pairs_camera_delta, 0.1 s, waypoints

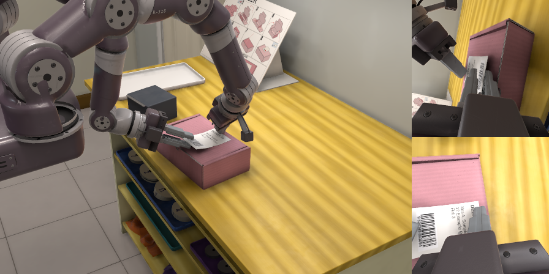R 39 -26 1312, -18 39 90, 79 -48 37, 0. L -49 8 1254, 91 27 31, -35 90 25, 14. Base. Camera 737, -1 -86 -51

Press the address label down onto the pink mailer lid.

R: position x=+0 y=+9 z=+3 rotation rx=-0.6 ry=+0.1 rz=+0.2 | L: position x=-10 y=-4 z=-2 rotation rx=-0.1 ry=-0.5 rz=+0.0 grip=+1 | base forward=+0 left=+0 turn_left=+0.0
